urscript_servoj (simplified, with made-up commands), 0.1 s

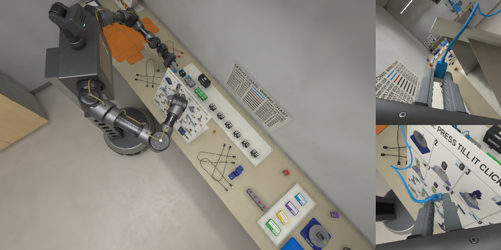R joints 72 42 -81 107 -59 3 62, 496 -128 1093, 1 59 -81, 100 -2 0, 15. L joints 39 43 -79 86 8 32 -8, 538 117 1039, 36 -93 0, -49 -18 -85, 15. Torso joints 930. Base. Camera 405 -735 2284, 11 31 -94, 98 -17 6
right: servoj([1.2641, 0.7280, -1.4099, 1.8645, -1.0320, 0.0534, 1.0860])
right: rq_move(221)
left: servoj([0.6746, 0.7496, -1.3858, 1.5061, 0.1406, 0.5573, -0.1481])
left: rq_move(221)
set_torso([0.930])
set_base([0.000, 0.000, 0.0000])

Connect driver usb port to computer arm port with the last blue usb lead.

right: servoj([1.2648, 0.7217, -1.4122, 1.8362, -1.0323, 0.0684, 1.0694])
right: rq_move(255)
left: servoj([0.6799, 0.7387, -1.3853, 1.4840, 0.1351, 0.5654, -0.1413])
left: rq_move(255)
set_base([0.011, 0.000, -0.0180])
